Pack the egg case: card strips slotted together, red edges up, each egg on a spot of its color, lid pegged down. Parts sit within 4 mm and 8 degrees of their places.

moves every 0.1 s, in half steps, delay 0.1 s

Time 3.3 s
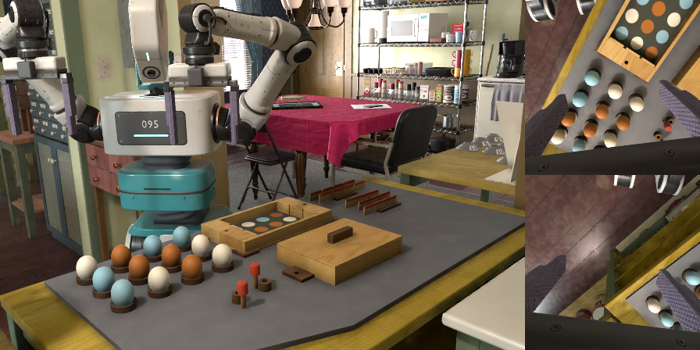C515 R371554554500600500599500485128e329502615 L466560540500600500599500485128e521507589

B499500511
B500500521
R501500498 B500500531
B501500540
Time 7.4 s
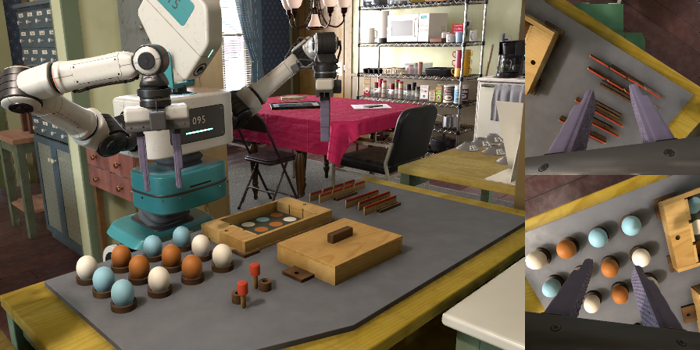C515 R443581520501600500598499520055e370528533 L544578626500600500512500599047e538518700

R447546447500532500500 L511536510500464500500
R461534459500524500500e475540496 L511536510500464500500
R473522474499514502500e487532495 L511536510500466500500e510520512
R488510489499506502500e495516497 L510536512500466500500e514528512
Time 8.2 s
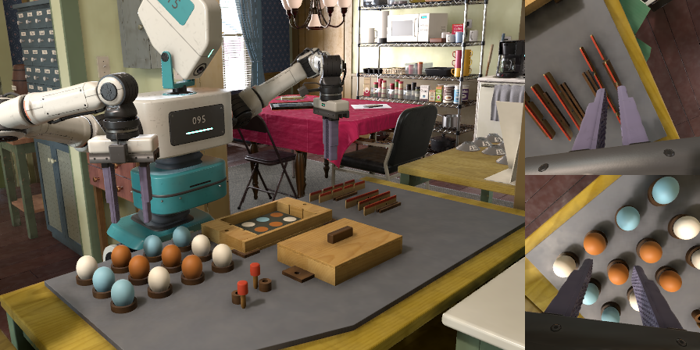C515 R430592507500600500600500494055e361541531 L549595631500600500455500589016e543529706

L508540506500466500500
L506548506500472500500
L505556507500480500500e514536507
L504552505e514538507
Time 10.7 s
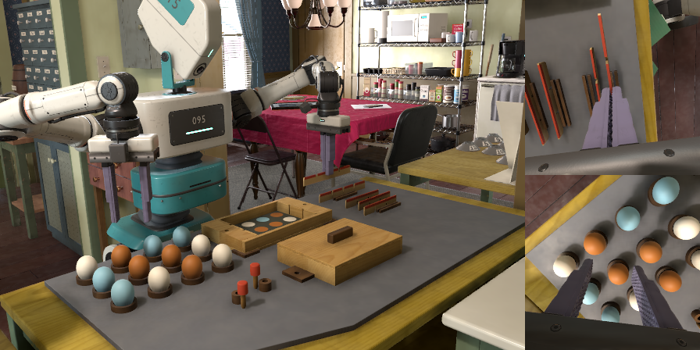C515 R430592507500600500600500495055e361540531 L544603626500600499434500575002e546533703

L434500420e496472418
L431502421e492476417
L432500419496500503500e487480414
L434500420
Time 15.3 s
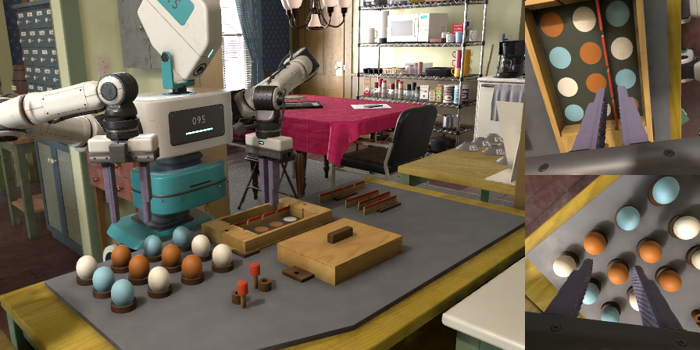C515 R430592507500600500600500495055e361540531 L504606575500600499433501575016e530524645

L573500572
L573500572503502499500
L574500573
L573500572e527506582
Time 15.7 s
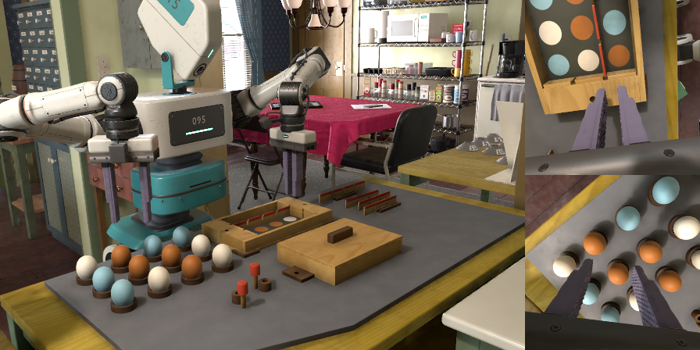C515 R430592507500600500600500495055e361541531 L520606591500600499434500575016e540525663

L573500572e521506584
L573500572e519514580
L573500572e516520581
L573500572e511522578
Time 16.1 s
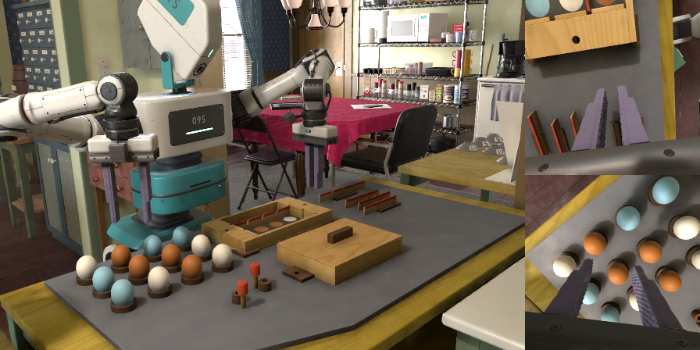C515 R430592507500600500600500495055e361540531 L536606608500600500434500575016e545527682

L571502571e506522574
L570506569500502500500e503524567
L562514562
L542522540
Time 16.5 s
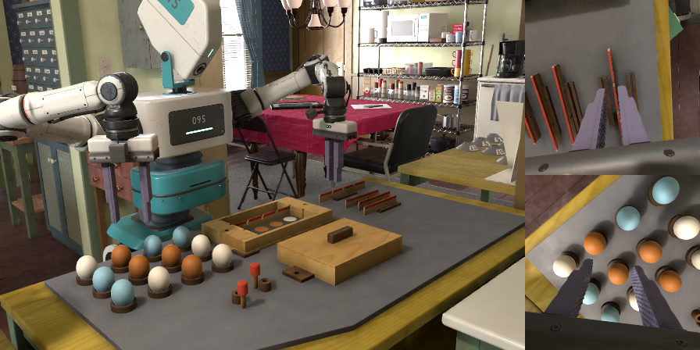C515 R430592507500600500600500495055e361540531 L552607623500600499435500576016e547533699

L519526519
L506518506
hold
hold
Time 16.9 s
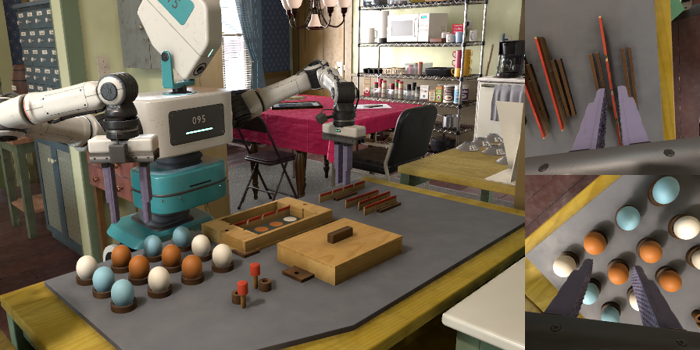C515 R430592507500600500600500495055e361540531 L558612629500600500435500576016e547537704

hold
hold
L499510497
L499522497
L500524500
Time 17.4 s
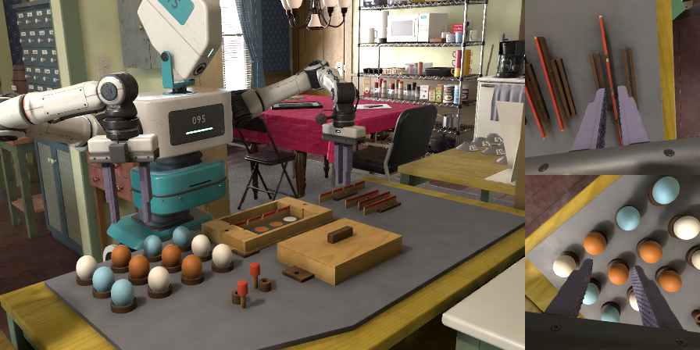C515 R430592507500600500600500495055e361540531 L557612629500600500435500576016e548537703

L500520500500500500484
L500512500
hold
hold
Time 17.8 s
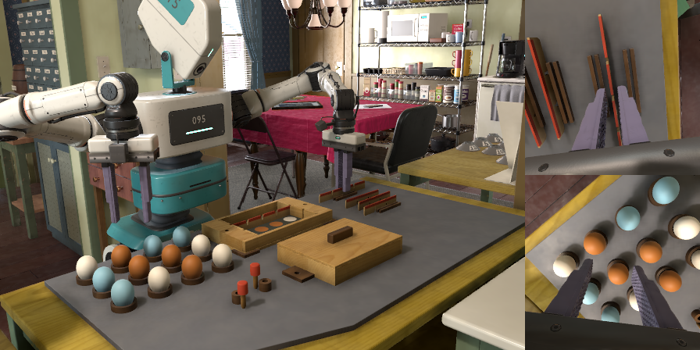C515 R430592507500600500600500495055e361540531 L557617629500600500435500576016e548538703

hold
hold
hold
hold
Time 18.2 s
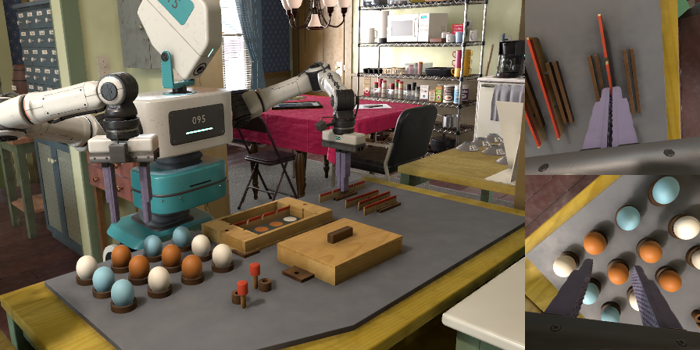C515 R430592507500600500600500495055e361540531 L557617629500600500435500576002e548538703

L500484500
L499466497
L490442488
L480430474
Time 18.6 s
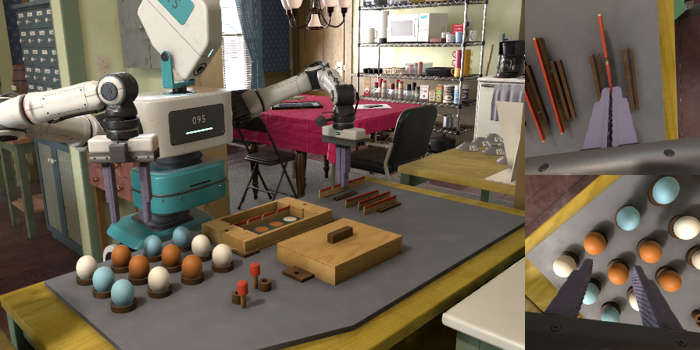C515 R430592507500600500600500495055e361540531 L557612629500600500435500576002e548537703

L461450450
L443480427499498502500
L437496414
L435500414e492478417
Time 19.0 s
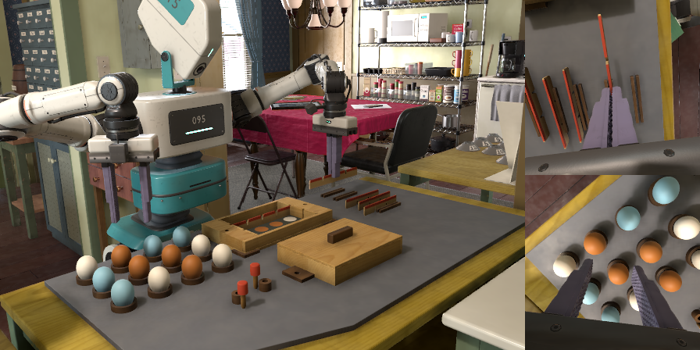C515 R430592507500600500600500495055e361540531 L548603616500600500434500575002e547531694

L434500415496500503500e486480416
L434500415e482484418
L437500414e480490415
L437500414e475494414
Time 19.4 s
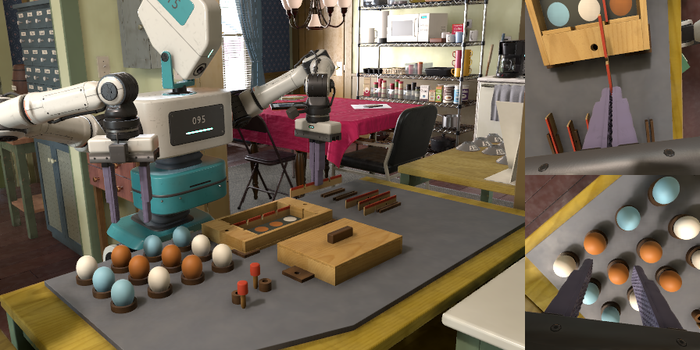C515 R430592507500600500600500495055e361540531 L533603597498600499434500575002e544527674

L436500416496500503500e470496416
L436502416e464500418
L437500414497498501500e458504417
L436500416e453508418
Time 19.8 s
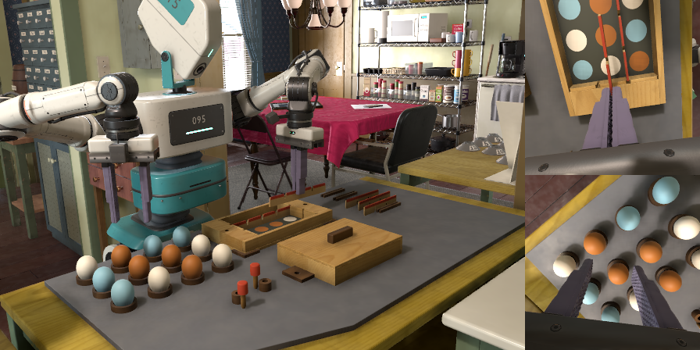C515 R430592507500600500600500495055e361540531 L519603578497600498434500575002e538526655

L437502417497500501500e450512424
L443506424e451516431
L460510447497500501500e464516452
L477516470e482512475
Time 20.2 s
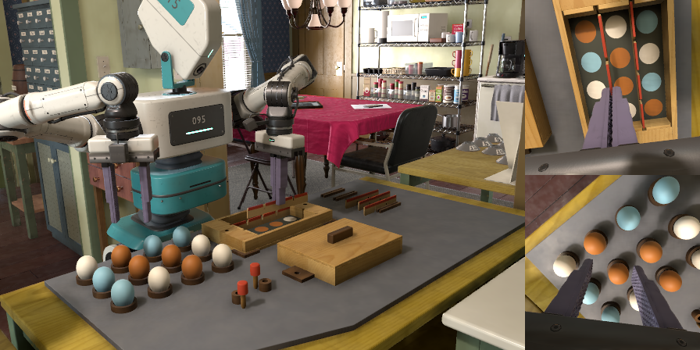C515 R430592507500600500600500495055e361540531 L506604561497600498434500575002e526529637

L491512486
hold
hold
hold
L503504499
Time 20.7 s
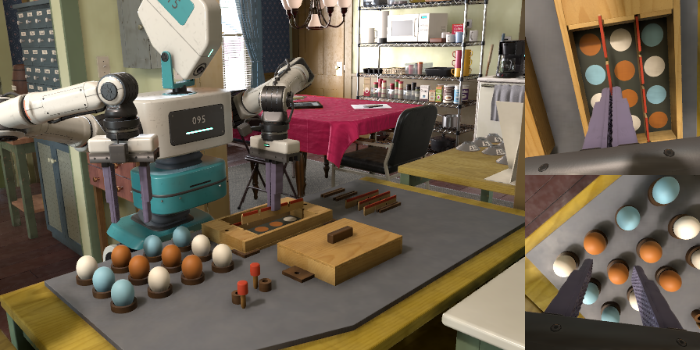C515 R430592507500600500600500495055e361540531 L504606558497600497433500575002e524531633

L504508500499500502500
L504514502
L504516505
L504518502
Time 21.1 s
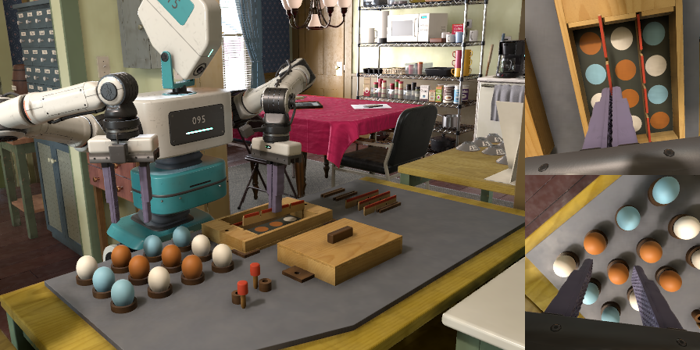C515 R430592507500600500600500495055e361540531 L505607558496600496433500575002e525532634

L502518501503500499500
L500522500505500496500
L498526499505500496500
L498524499502500496500
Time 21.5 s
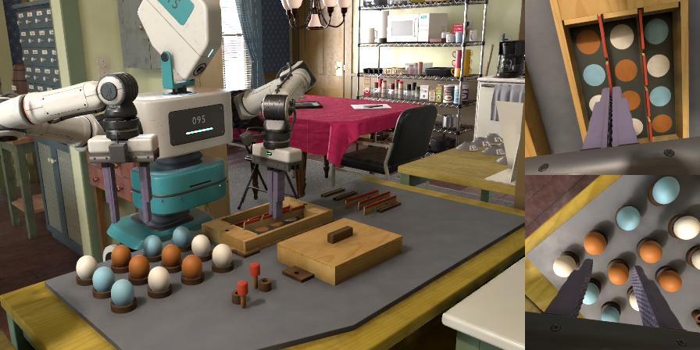C515 R430592507500600500600500495055e361540531 L505611559497600498434500575002e525533632

L498518499
L498510499
hold
hold
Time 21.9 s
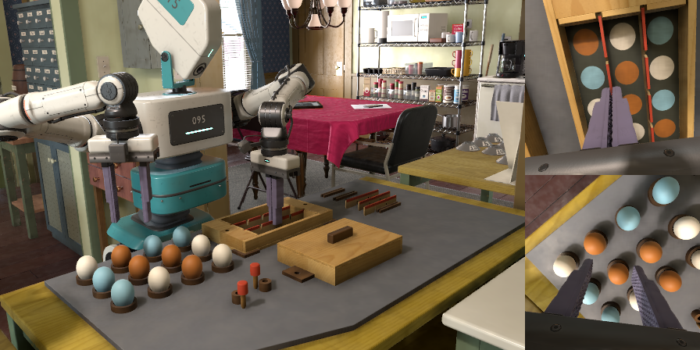C515 R430592507500600500600500495055e361540531 L505615559499600499433500575002e524535631

L500504500
L500502500503500499514
hold
L500502500
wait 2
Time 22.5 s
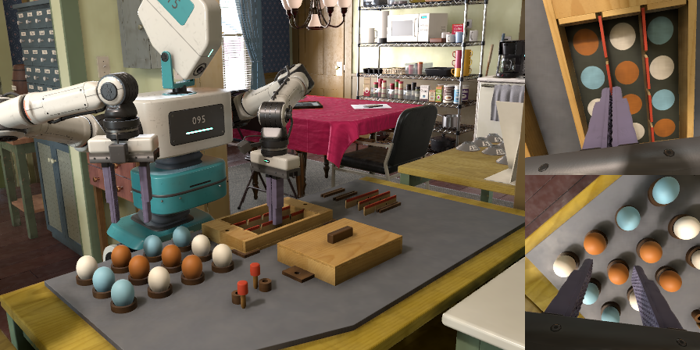C515 R430592507500600500600500495055e361540531 L505615558499600500434500575002e524535630

hold
hold
hold
L500482500
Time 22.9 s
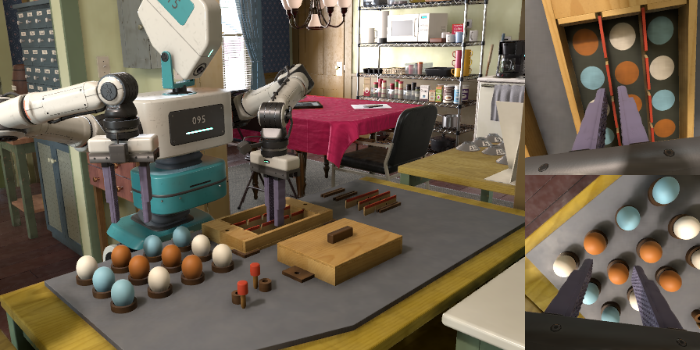C515 R430592507500600500600500495055e361540531 L505615559499600500434500575016e523535630

L504466502
L525458520e511472526
L549462540
L570478555
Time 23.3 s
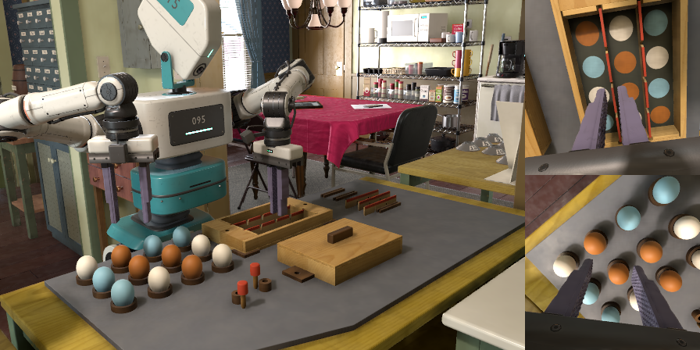C515 R430592507500600500600500495055e361540531 L509608561500600500433500575016e524532633

L582494564500502500500
L586500568e551494570
L584500567e544494571
L584500567e540500571
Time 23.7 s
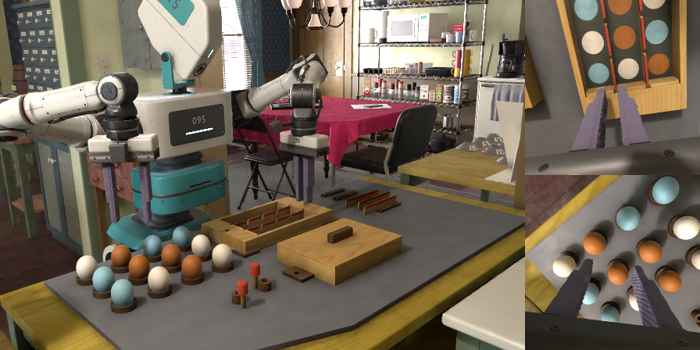C515 R430592507500600500600500495055e361540531 L526606576500600499434500575016e535529648

L586500568e536506569
L586500568e530508568
L584500567501502498500e526510566
L584500567e523512564
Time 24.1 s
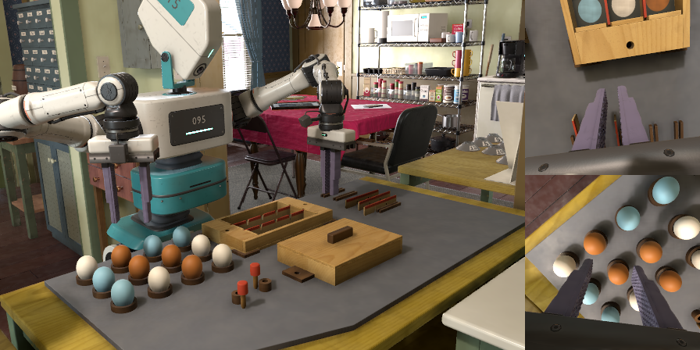C515 R430592507500600500600500495055e361541531 L545606591500600499434500575016e543530664

L584500567e518512559
L584506564e515514553
L576512558e512516545
L551522540
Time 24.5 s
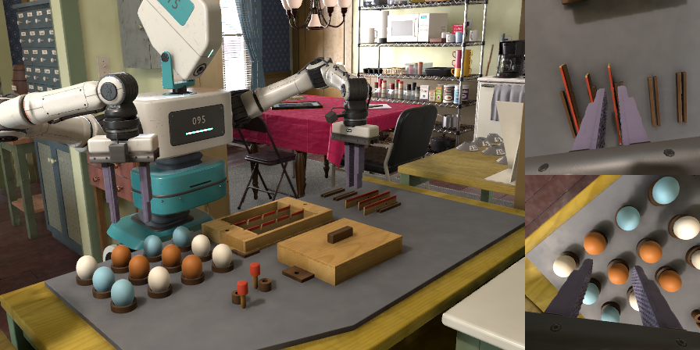C515 R430592507500600500600500495055e361541531 L563607605500600499435500576016e548533678

L524528519
L508520506
L502508501500502500500
hold
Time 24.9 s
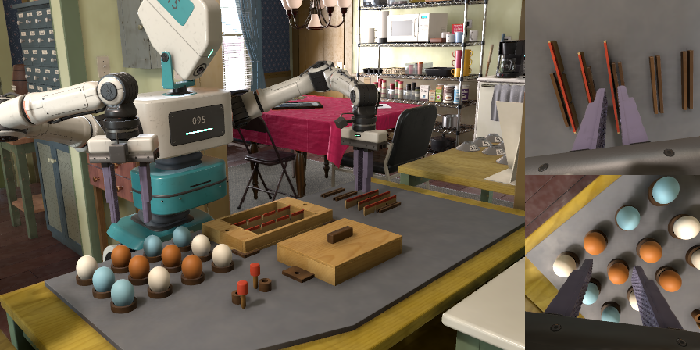C515 R430592507500600500600500495055e361541531 L569612610500600500435500576016e549536682

hold
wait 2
L500510500
L500522500
L500526500
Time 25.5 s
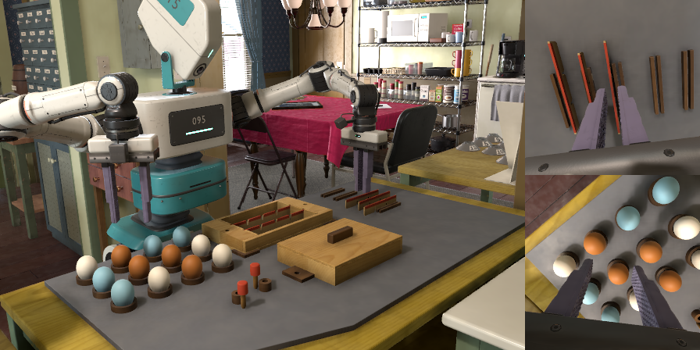C515 R430592507500600500600500495055e361541531 L569612609500600500436500576016e549537682

L500520500501500498484
L500512500
L500504500500500500500
hold
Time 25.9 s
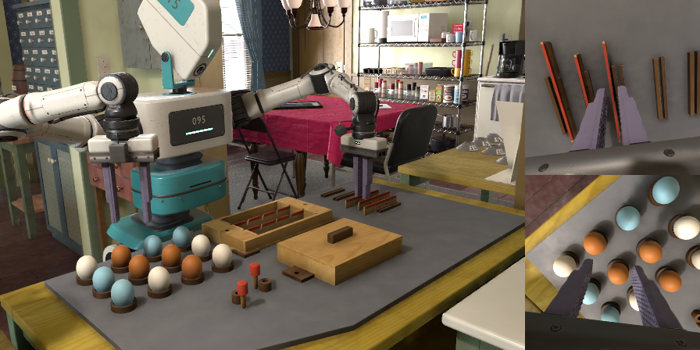C515 R430592507500600500600500495055e361541531 L568617609501600500436500576016e550538682

L500500500
hold
hold
hold
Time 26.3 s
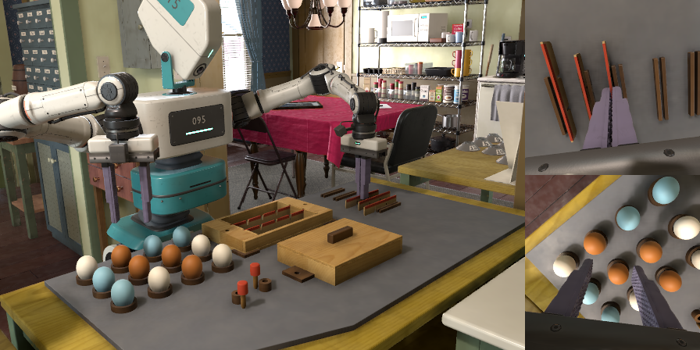C515 R430592507500600500600500495055e361541531 L568617609500600500435500576002e550538682

hold
L500484500
L500466500500502500500
L498448499500512500500
L491442495501526498500e490474497
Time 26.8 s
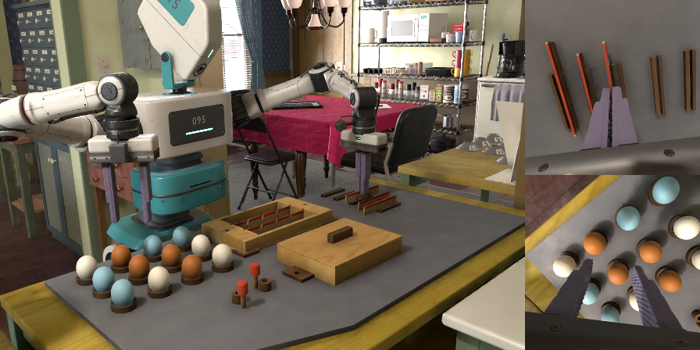C515 R430592507500600500600500495055e361541531 L569612609500600500437500578002e550537682

L474454482501534498500e490474485
L452470466501536498500e491482475
L437486456501536498500e491488466
L430496452500536500500e491490461
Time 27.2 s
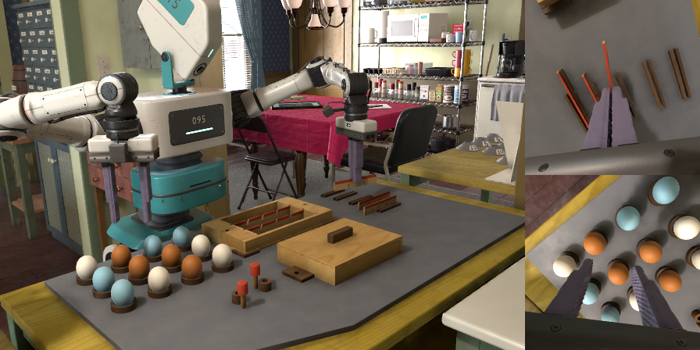C515 R430592507500600500600500495055e361540531 L559603603502600500462501592002e547532677

L429500451500536500500e490492459
L430502452498536499500e488494458
L431502450498536499500e485494456
L429500451498536499500
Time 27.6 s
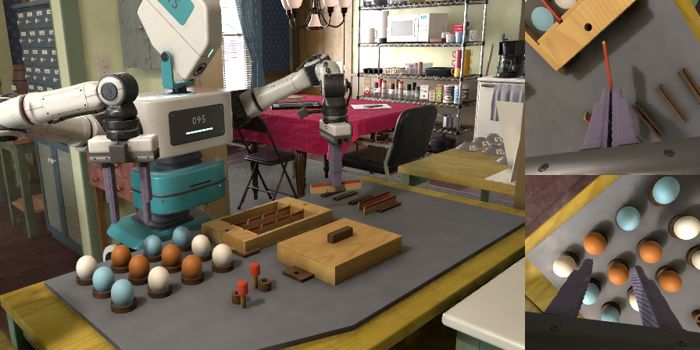C515 R430592507500600500600500495055e361540531 L546603593503600499485501599002e545530670

L430500452500536500500
L430500452500536500500
L431500450498536499500
L431500450499536497500e472496447
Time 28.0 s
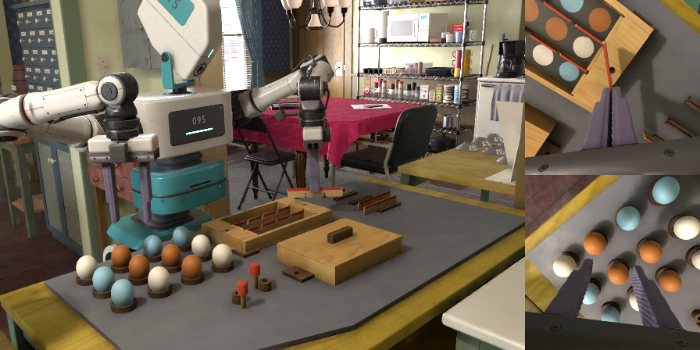C515 R430592507500600500600500495055e361540531 L530603582503600499513501599002e541530659

L430500452499536497500e468496445
L430500452498536499500e467500446
L430500452498536499500e466504448
L431500450498536499500e463506446
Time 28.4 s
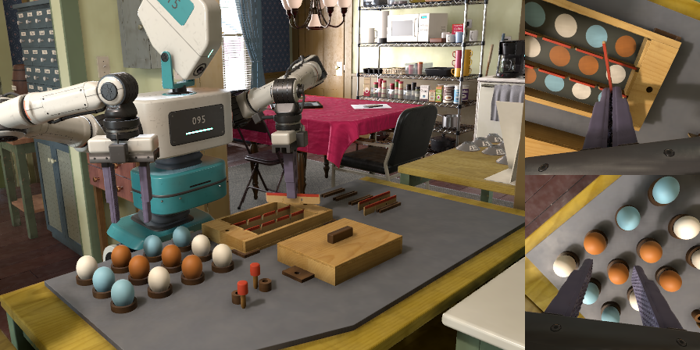C515 R430592507500600500600500495055e361540531 L515603571504600497540501592002e535530647

L431500450498536499500e458506446
L430500452500536500500
L430504452501534498500
L436508455499532497500
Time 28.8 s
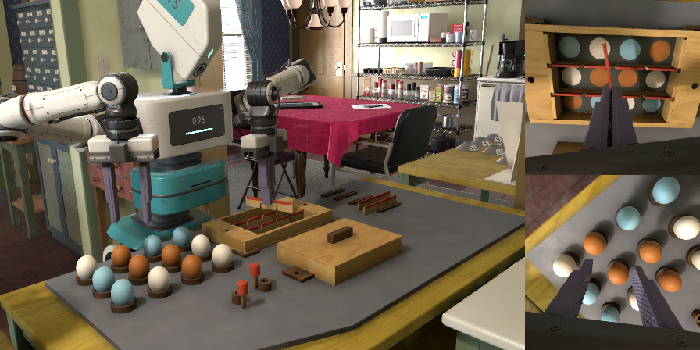C515 R430592507500600500600500495055e361540531 L500603561504600497564500577002e526531634

L455512469498524499500
L481514485497512501500
L496508495497504501500
L498502499
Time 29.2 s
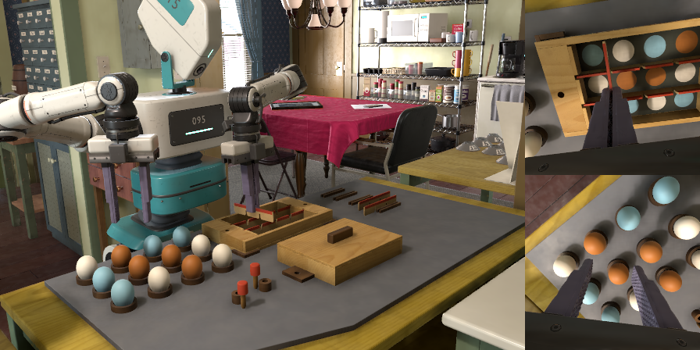C515 R430592507500600500600500495055e361540531 L492605555504600495574500567002e519535627

hold
L500500500
hold
L503504499
L504510500
L502514501
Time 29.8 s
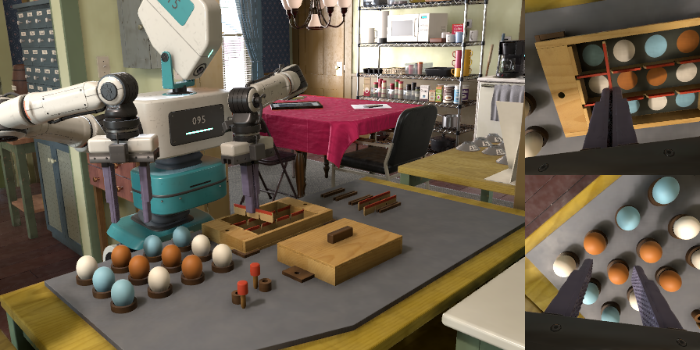C515 R430592507500600500600500495055e361540531 L491606555504600495574500567002e519535627

L498518504
L498518504
L499518502502502501500e499504497
L500522500505502503500e494510490
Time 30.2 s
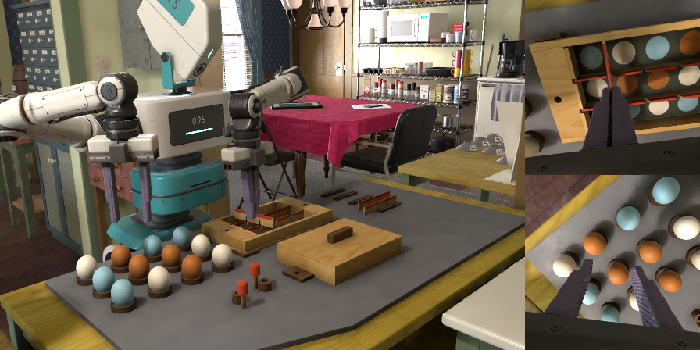C515 R430592507500600500600500495055e361541531 L492609555504600495574500567002e520536627

L501526498506500506500
L501526498504500505500
L502522496
L501518498
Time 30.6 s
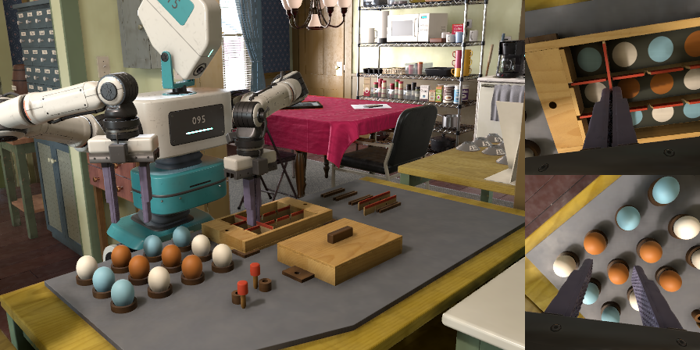C515 R430592507500600500600500495055e361540531 L492614555501600499575500566002e519540625

L501522498
L501524498
hold
R502502496
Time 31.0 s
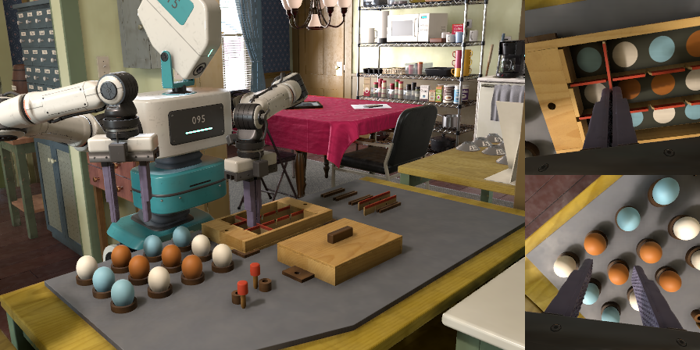C515 R430592508500600500600500495055e361540531 L492615555501600498575500566002e519540625

hold
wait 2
L500514500502500501500
L500504500504500502514
L500502500
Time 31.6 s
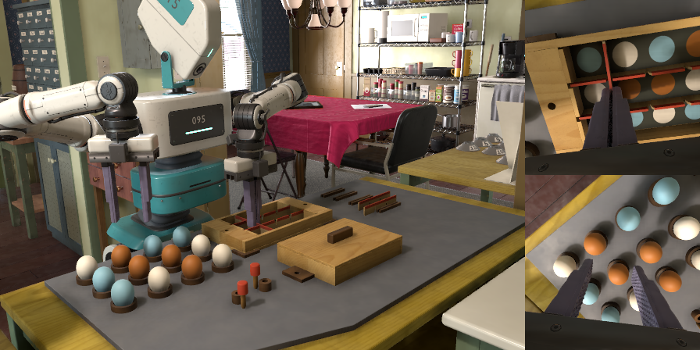C515 R430592507500600500600500495055e361540531 L492615555501600499575500566002e519541625

hold
hold
hold
hold
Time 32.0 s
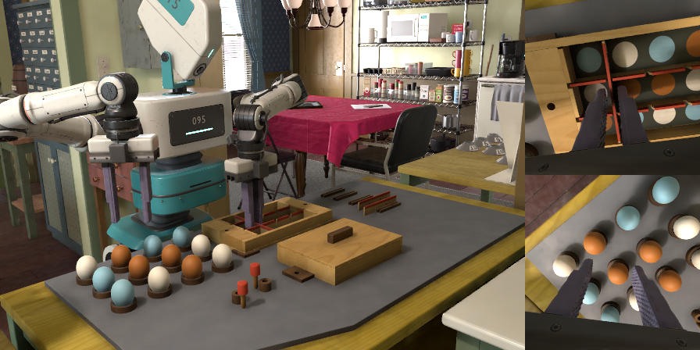C515 R430592507500600500600500495055e361540531 L492615555500600500575500566016e519541624

L500482500
L502466501500502500500
L511460506500514500500
L525466513500526500500e514482516
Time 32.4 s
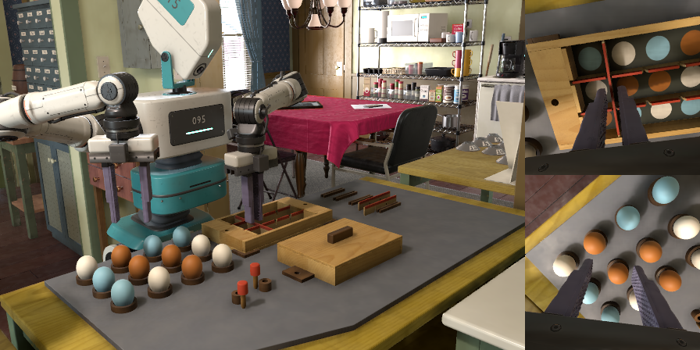C515 R430592507500600500600500495055e361540531 L492610555500600500576500565016e519539625

L550478529500534500500e535486532
L571492542500536500500e553494546
L578498546502536501500e555502550
L575500542502538501500e551506549
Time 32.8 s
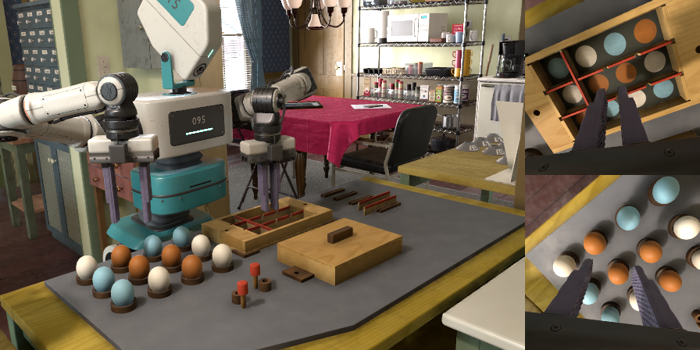C515 R430592507500600500600500495055e361541531 L504606562500600500590500543016e526537632

L573502541500538500500e546506549
L572502543501536498500
L572500543501536498500
L572500543500538500500
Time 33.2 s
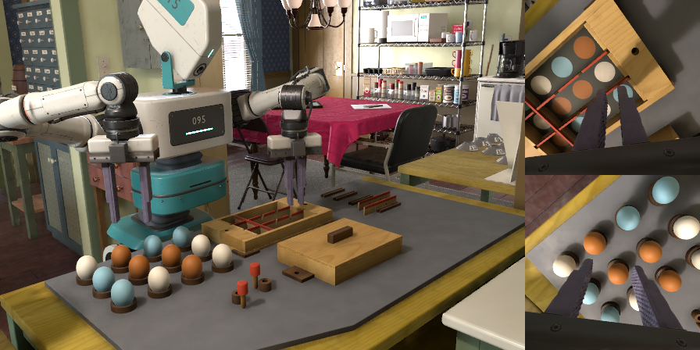C515 R430592507500600500600500495055e361540531 L520606571500600500599500516016e537538643

L573500541500538500500
L573500541503538499500e526508545
L572500543503538499500e522504543
L573500541500538500500e521506545
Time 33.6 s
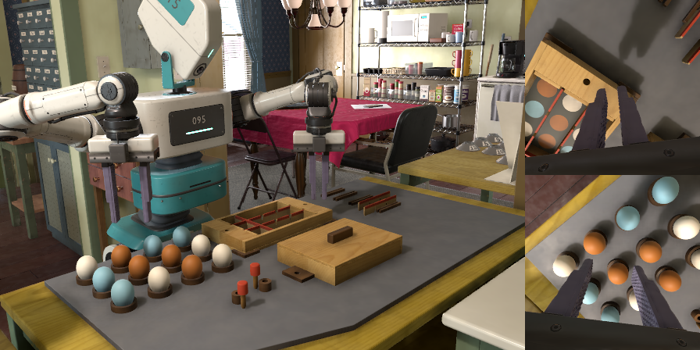C515 R430592507500600500600500495055e361540531 L536606581500600500599500487016e544541654

L572500543500538500500
L574500544501536498500
L573500541501536498500
L573500541500538500500
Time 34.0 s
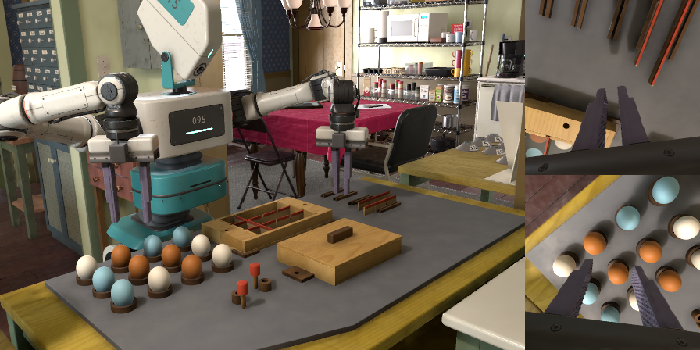C515 R430592507500600500600500495055e361540531 L553606590500600500592500460016e548543664

L573500541500538500500e510508537
L573502541500538500500e507504529
L570506539501536498500
L562514537501534498500
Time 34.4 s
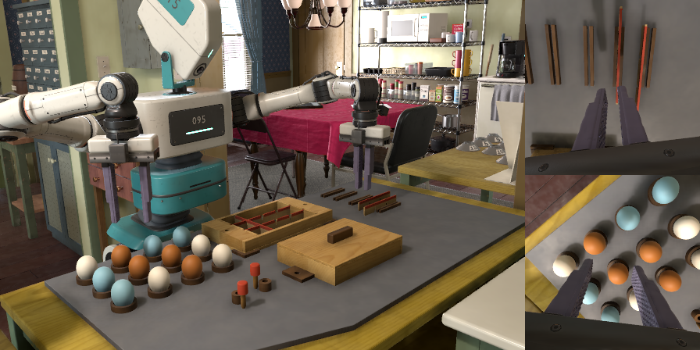C515 R430592507500600500600500495055e361540531 L569607600499600500577500436016e551545672

L542522524500522500500
L521526511498510499500
L505518503
hold
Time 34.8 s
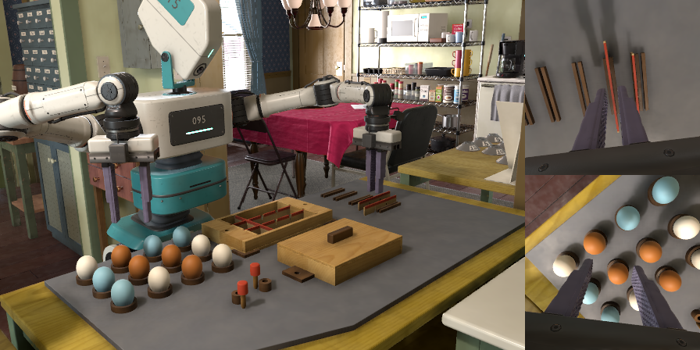C515 R430592507500600500600500495055e361540531 L576611604500600500567500425016e552548675

L500500500
hold
hold
L500512500
L500522500
